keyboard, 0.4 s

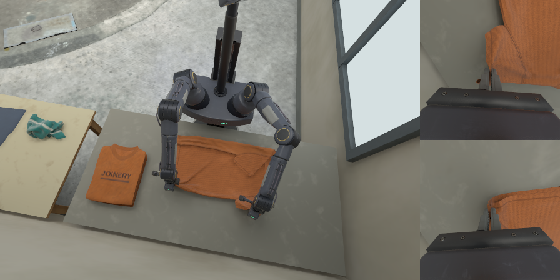R -170 1209 209, -2 100 -8, 17 9 98, 4. L 275 1159 65, -1 99 -10, 47 9 88, 4. Base. Camera 2069, 4 92 38, 100 -4 0

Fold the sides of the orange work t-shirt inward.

R> d4 r24 w23 k3 j1 z2 L> d8 r49 w46 k3 q6 j2 z2
